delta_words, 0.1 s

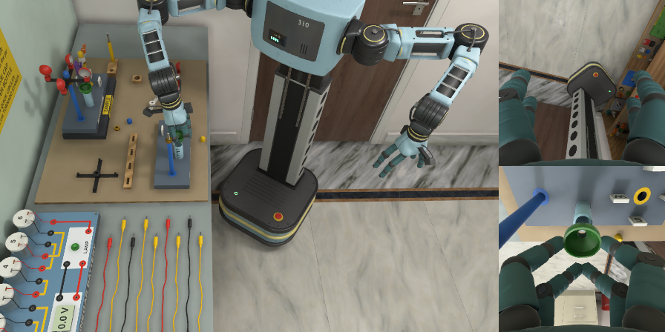R -124 991 878, 21 98 1, -7 0 100, 36, tips 19 -26 131, 19 27 131, -19 6 130, -19 -6 130. L 530 946 765, 0 100 0, -95 0 -33, 112, tips 19 66 131, 19 -66 131, -19 -66 131, -19 66 131. Base. Camera 1139, 7 79 61, 100 -8 0

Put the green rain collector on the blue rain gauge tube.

R left 2 away 1 tipaway 0 close 14t500509498i500486497m500489495r500510495 L right 0 B500500500
